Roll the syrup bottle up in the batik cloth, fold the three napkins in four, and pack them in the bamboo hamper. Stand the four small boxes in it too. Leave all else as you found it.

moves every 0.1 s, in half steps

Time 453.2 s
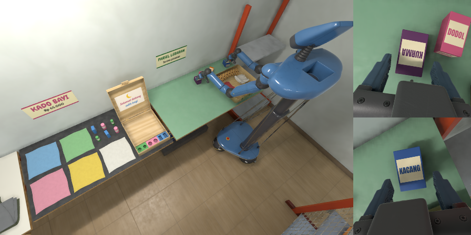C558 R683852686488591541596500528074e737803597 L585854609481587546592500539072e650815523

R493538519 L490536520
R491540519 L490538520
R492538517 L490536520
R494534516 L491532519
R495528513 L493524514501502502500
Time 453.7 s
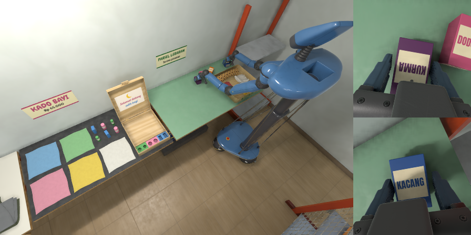C558 R681862691488591541596500527071e734796603 L582864614481587546592500539070e647812527

R497518508500500500497 L495518509501502502497
R497508504 L498506505
L501500502
hold
hold
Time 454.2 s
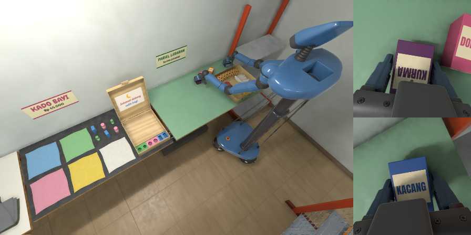C558 R680865692488591541596500527068e732792605 L582866615480586547592501538067e647811529

hold
hold
R502500499500500500497 L500500500500500500497
hold
R500498500500500500497
R500498500
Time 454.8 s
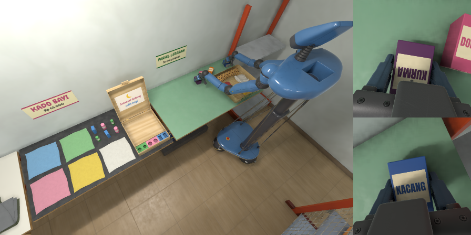C558 R680865692488591540596500527062e732792605 L582866615480586547592501538064e647811529

R500498500500500500497 L499498498500500500497
hold
R500500500500500500497 L502500499500500500497
hold
L502500499500500500497
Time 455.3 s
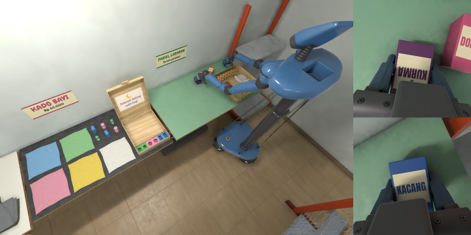C558 R680865692488591540596500527059e732792605 L582866615480586547592501538059e647811528

L500500500
hold
hold
hold
hold
L499500503
L499502503
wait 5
R500490500 L500490500499500498500
